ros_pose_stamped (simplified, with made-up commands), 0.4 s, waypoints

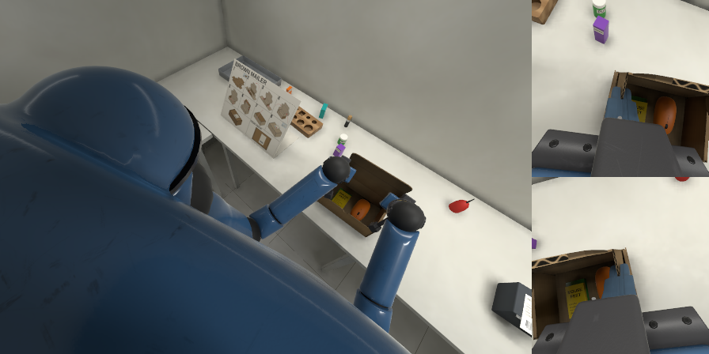R 579 -110 180, 64 -3 -77, -7 -100 -2, 2. L 580 104 180, 64 2 -77, 6 -100 2, 2. Base. Camera 83 44 841, 37 33 -87, 66 -75 0
right_pose: {position: {x: 0.5791, y: -0.1101, z: 0.1800}, orientation: {x: 0.940, y: -0.036, z: 0.340, w: 0.003}}
right_gripper: {position: 0.0019}
left_pose: {position: {x: 0.5803, y: 0.1041, z: 0.1799}, orientation: {x: -0.941, y: -0.031, z: -0.338, w: 0.002}}
left_gripper: {position: 0.0019}
base: {forward: 0.0000, left: 0.0000, turn_left: 0.000}

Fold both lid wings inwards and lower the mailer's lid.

right_pose: {position: {x: 0.5417, y: -0.1114, z: 0.1426}, orientation: {x: 0.848, y: -0.029, z: 0.529, w: -0.001}}
right_gripper: {position: 0.0003}
left_pose: {position: {x: 0.5430, y: 0.1057, z: 0.1425}, orientation: {x: -0.850, y: -0.021, z: -0.527, w: -0.004}}
left_gripper: {position: 0.0000}
base: {forward: 0.0000, left: -0.0001, turn_left: 0.000}
